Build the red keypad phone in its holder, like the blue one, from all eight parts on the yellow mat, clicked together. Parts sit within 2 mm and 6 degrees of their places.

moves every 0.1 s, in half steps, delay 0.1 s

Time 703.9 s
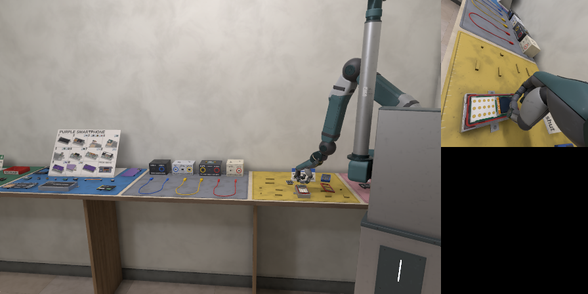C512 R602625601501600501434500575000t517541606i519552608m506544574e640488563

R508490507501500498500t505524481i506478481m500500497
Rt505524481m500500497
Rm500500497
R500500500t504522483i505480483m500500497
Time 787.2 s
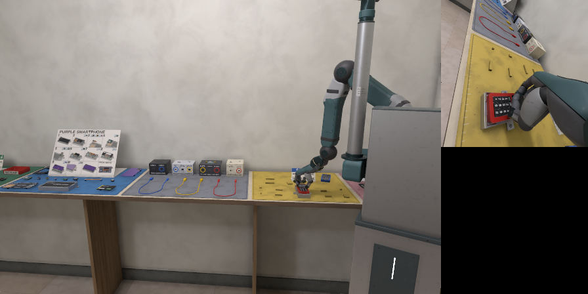C512 R600630594500600500432500573000t516542604i519551606m506544563e631491566

R534458534505502493500t506523483i505479483
R537468533505502493500i505478482
R531480526505500493500t506523482
R523486519
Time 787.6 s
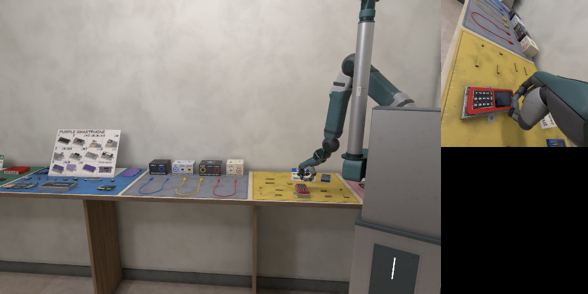C512 R606622601504600503432500574000t516543605i519551607m506545563e638484565

R513492511
Rt506519485i505482485m500501498
Rt505515488i504485488m500501497
R502502501500500500500t504511492i503489492
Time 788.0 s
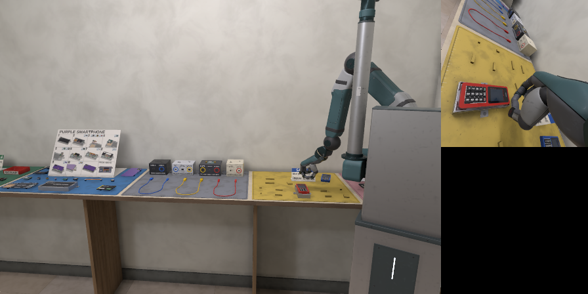C512 R608621603505600504432501574000t516543605i519551607m506545562e641482565

Rt503507495i502493495m500501498
Rt502502497i501498497m500501498
R500500500t502498500i501502500m500501499
Rm500499503
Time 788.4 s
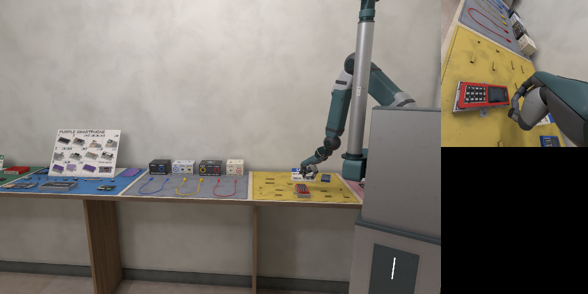C512 R609621603506600504432501574000t516542605i519551607m506546559e641482565

Rt501498500m500498506
Rt500500499i500499499m500498507
Rt501509494i501491494m500499505
R499500502503496499500t501505498i501496497m500499504
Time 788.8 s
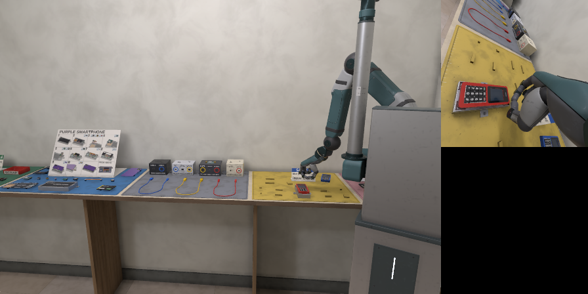C512 R609621603506600504432501574000t517540605i520553607m506544564e641482565

R501502504508490496500t499489505i499513503m500499505
R501504509513484494500t498476505i497528504m500500504
R500506511518480492500t497472504i497530503m500500506
R500506513521476490500t499480501i497519500
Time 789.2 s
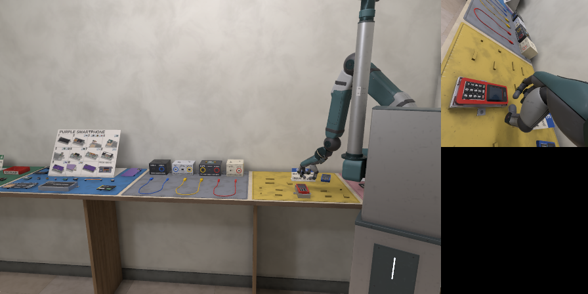C512 R609621604507599509428499569006t516532608i519563609m506543570e640483565

R500506513521476489500t500490499i498507499
R501504515523476489500t501497499
R501506515523476489500i499499500
R502508513524476487500
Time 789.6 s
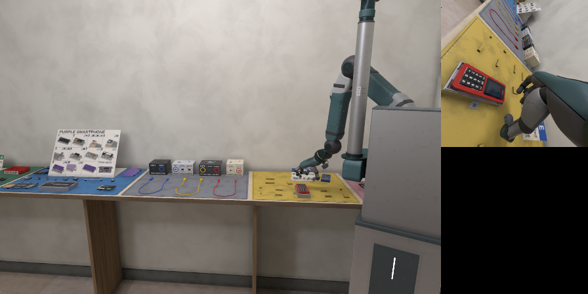C512 R609622608512595528416495554035t515513608i516582609m506543574e639485567

R501506515524476487500t500501500
R502506513526476488500i500499500
R503506514526478488500
R503508514524478487500t500501501i500498500
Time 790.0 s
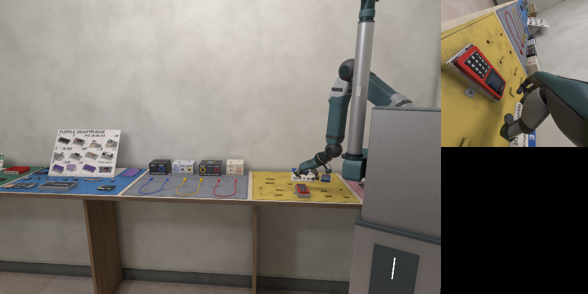C512 R609623611514588546407495537034t516513608i516581609m506543574e637489570

R503508514522480487500i500499500
R502506511519484488500t500501500
R503504510516488491500
R502504507513490494500
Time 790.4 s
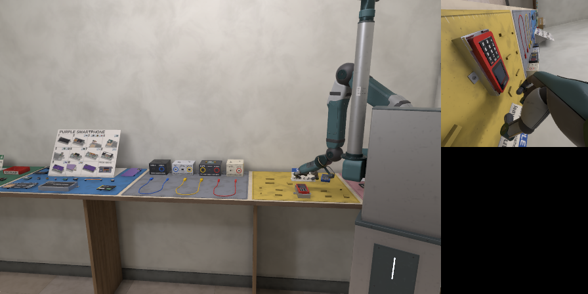C512 R609624615514578560403498524032t515514608i516580609m506543574e636493572

R501504504510494495500
R501502504505496498500
hold
hold
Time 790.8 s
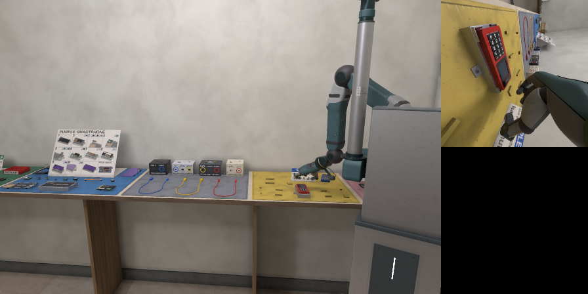C512 R610625616514574565402500520032t516515608i516580609m506543574e635495574

hold
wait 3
R501478498
R500454500
R500434500
